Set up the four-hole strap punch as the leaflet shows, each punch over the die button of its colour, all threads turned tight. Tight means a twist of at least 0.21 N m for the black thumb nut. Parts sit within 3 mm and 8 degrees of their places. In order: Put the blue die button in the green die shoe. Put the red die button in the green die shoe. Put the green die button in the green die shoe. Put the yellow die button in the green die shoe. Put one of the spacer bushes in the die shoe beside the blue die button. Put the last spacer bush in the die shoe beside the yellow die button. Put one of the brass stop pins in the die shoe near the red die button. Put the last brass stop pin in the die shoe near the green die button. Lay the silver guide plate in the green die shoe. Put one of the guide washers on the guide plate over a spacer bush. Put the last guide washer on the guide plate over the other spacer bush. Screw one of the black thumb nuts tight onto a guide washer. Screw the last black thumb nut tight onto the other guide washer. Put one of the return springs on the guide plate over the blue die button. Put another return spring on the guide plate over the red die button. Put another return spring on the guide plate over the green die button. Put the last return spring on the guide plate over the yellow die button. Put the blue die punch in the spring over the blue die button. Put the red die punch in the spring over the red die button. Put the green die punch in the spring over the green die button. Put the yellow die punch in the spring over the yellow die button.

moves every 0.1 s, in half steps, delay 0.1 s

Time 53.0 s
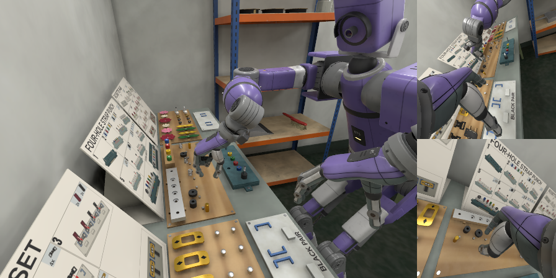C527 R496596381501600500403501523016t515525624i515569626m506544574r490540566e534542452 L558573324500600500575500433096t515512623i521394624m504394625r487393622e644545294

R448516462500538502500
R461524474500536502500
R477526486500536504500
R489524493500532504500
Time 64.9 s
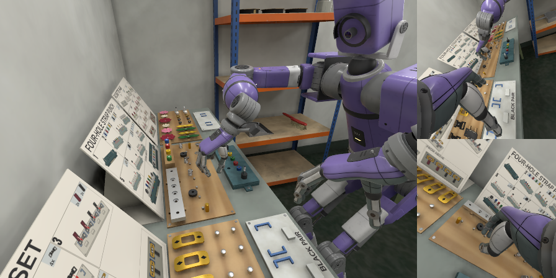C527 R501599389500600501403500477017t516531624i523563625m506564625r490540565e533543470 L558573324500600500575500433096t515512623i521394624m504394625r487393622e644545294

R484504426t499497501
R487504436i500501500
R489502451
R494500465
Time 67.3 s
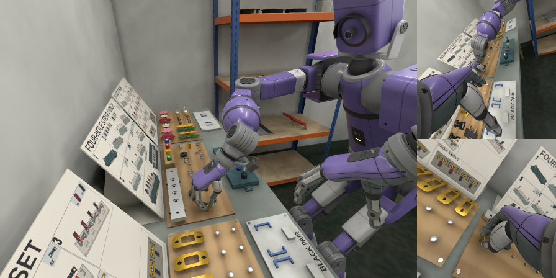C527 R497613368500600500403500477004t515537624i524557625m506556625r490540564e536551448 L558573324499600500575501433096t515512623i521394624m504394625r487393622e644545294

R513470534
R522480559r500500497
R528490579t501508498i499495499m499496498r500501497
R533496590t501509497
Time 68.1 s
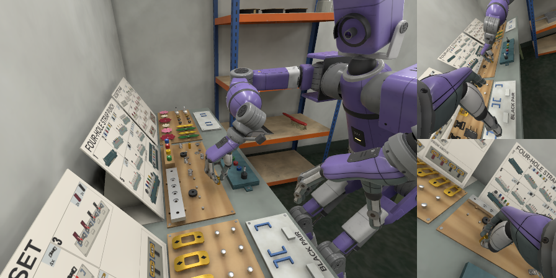C527 R507606394499600500403499477002t515538624i524557626m506554625r490542557e534546476 L558573324499600500575501433096t515512623i521394624m504394625r487393622e644545294

R533502588
R528502575
R522506559
R514510538
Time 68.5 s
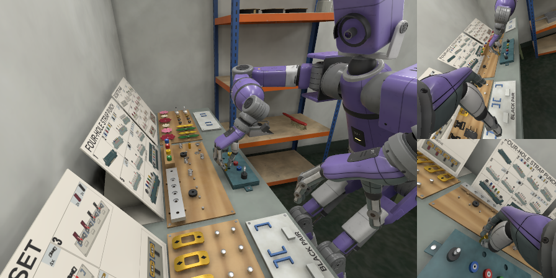C527 R515607413499600500403499477002t514538624i524557626m506554625r490543556e539546494 L558573324499600500575501433096t515512623i521394624m504394625r487393622e644545294

R506506519
R503502506t502508498i498493498r500501499
hold
hold
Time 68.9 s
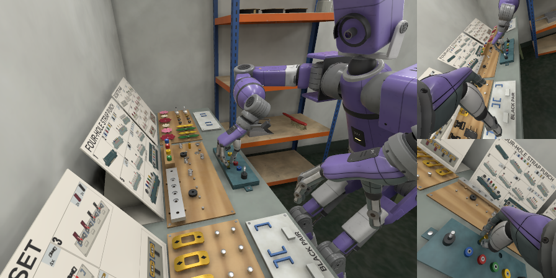C527 R517608418500600500403500477002t514538624i524557626m506554625r490543556e541547499 L558573324499600500575501433096t515512623i521394624m504394625r487393622e644545294

hold
R500502500498500502500
R502504500493500505500
R504506500493500507500
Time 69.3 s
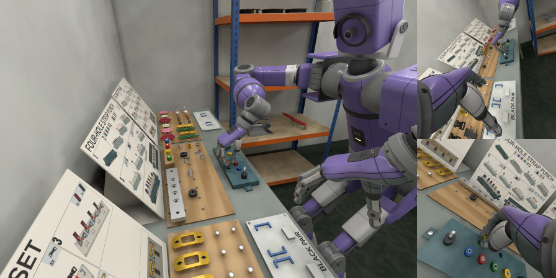C527 R517608418499600500403499477002t515538624i524557626m506554625r490543555e541547499 L558573324499600500575501433096t515512623i521394624m504394625r487393622e644545294

R506508503493500507500
R502508502495500506500
R500510500
R500512500e499498494
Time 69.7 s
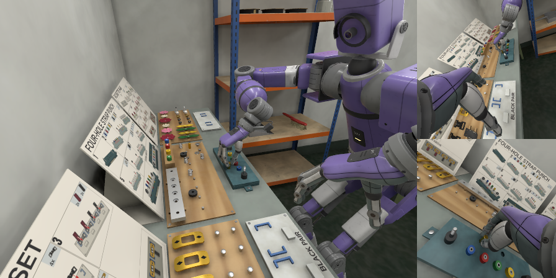C527 R517609418494600495403493477002t515538624i524557626m506554625r490543555e542549501 L558573324499600500575501433096t515512623i521394624m504394625r487393622e644545294

R500510500e498496496
hold
hold
hold
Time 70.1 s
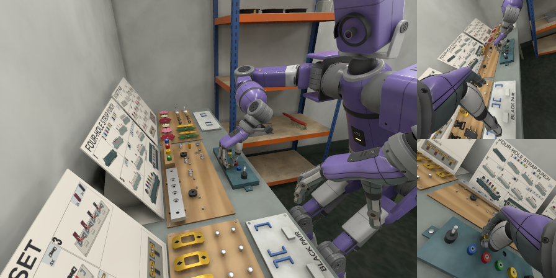C527 R517611418494600495403493477002t515538624i524557626m506554624r490543555e542549501 L558573324499600500575501433096t515512623i521394624m504394625r487393622e644545294

Rt501504499i499496499m500499500
Rt500499500i500499500m500499500
Ri500501500m500501500
Rt500498500i500502500m500502500
Rt500498500i500503500m500503500
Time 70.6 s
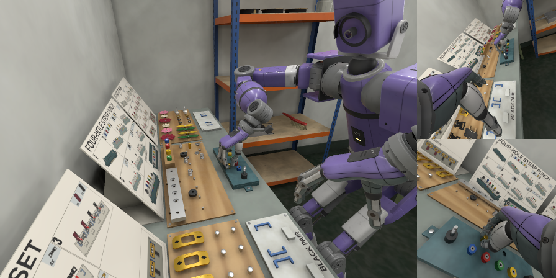C527 R517611418494600495403493477004t514536624i524557626m506554625r490543555e542549501 L558573324499600500575501433096t515512623i521394624m504394625r487393622e644545294

Rt500497500i500503500m500504500
Rt500495500i500505499m500506500r500498504
Rt501496500i500503499r500497506
Rr500498507
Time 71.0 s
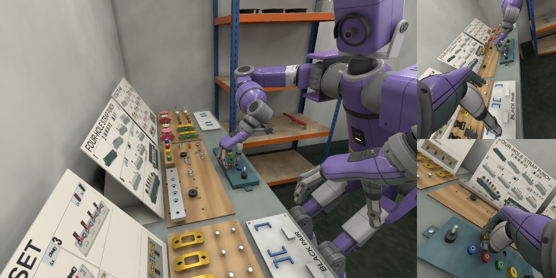C527 R517611418494600495403493477012t514533624i524561626m506559625r490543556e542549501 L558573324499600500575501433096t515512623i521394624m504394625r487393622e644545294

Rr500499506
R500490500r500500505
R500474500m501501500
R493458507t500499500i500501500m501502500
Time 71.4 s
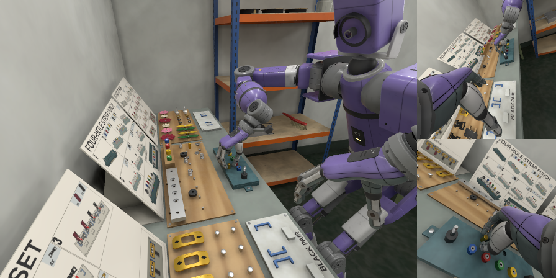C527 R517611418494600495403493477016t515531624i524563625m506562625r490541564e542549501 L558573324499600500575501433096t515512623i521394624m504394625r487393622e644545294

R482448520
R464456540
R443474560502500498500
R434492573502500496500
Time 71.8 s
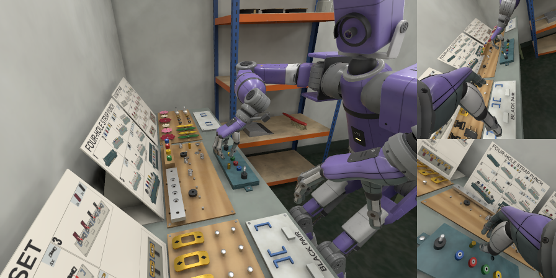C527 R513601423494600495403493477019t515530624i524564625m507564625r490541566e544543506 L558573324499600500575501433096t515512623i521394624m504394625r487393622e644545294

R432500575
R430500575502500498500
R432500575502500498500
R430500577502500498500e523492527
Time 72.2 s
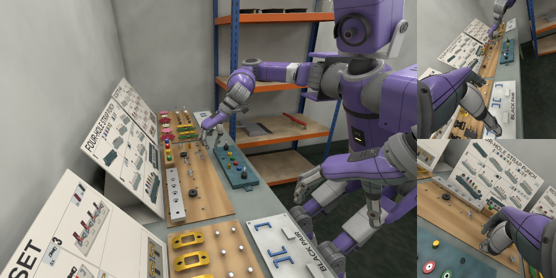C527 R499600439496600497403496477019t515530624i524564625m507564625r490541566e552542517 L558573324499600500575501433096t515512623i521394624m504394625r487393622e644545294

R432500575502500498500e516488518
R434500571502502496500e509494509
R439500566
R450500555502500498500
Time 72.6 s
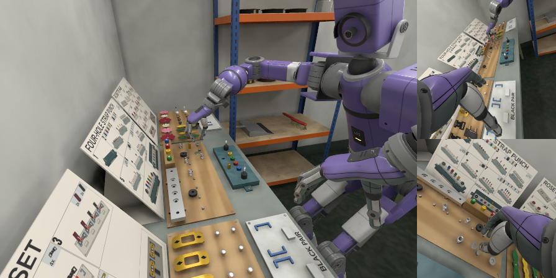C527 R485600456499600498403499477019t515530624i524564625m507564625r490541566e556541521 L558573324499600500575501433096t515512623i521394624m504394625r487393622e644545294

R464500540504500498500
R477500524
hold
R500500502500500500500
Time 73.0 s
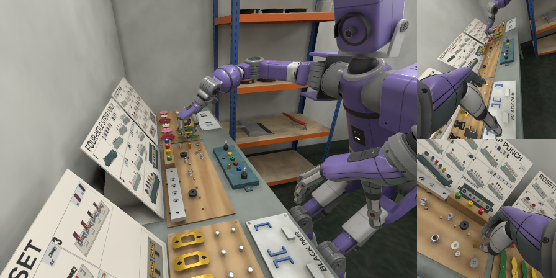C527 R476600465500600500403500477019t515530624i524564625m507564625r490541566e556541521 L558573324499600500575501433096t515512623i521394624m504394625r487393622e644545294

hold
hold
R500516498
R500532498
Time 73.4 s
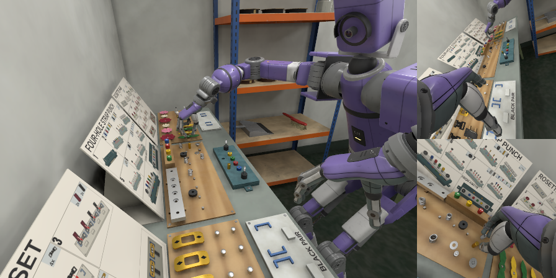C527 R476600465500600500403500477019t515530624i524564625m507564625r490541566e556541521 L558573324499600500575501433096t515512623i521394624m504394625r487393622e644545294

R500546500
R498548500t500503500i500498500m500498500
R500542500t500505500i500495500m500496500
R500530498t500505500
